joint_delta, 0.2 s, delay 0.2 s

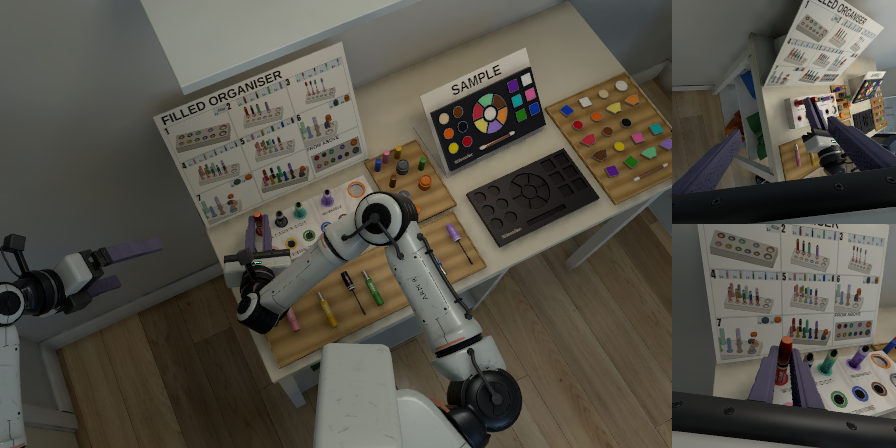R joints 99 15 -125 102 -140 93 -49, 595 -183 105, 75 -47 -47, -53 -85 0, 18. L joints 93 29 -75 62 116 -77 24, 607 65 262, 9 -67 -74, -21 -74 64, 128. Torso joints 332. Base. Camera 105 -12 1284, 30 -23 -92, -62 -78 -1

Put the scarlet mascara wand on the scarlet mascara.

R494498496495495498505510 L500500500499500500500500
